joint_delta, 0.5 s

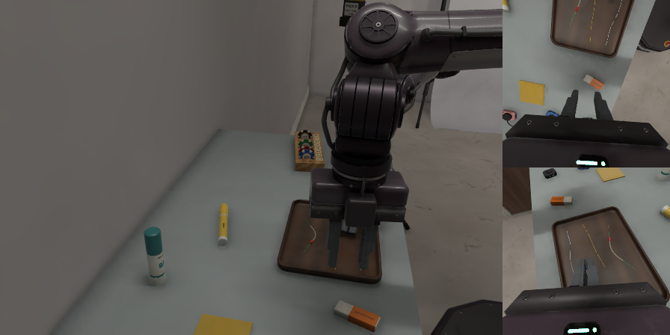R joints 87 -9 -94 57 -44 7 -99, 553 277 21, 15 65 -74, 97 -22 0, 4. L joints 126 40 -146 56 -81 39 -168, 562 482 108, 0 0 -100, -99 -13 0, 30. Torso joints 574. Camera 591 947 462, 19 -87 -44, -98 -22 0

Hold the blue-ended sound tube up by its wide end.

R518530507547515498477501 L500499499500500501495482
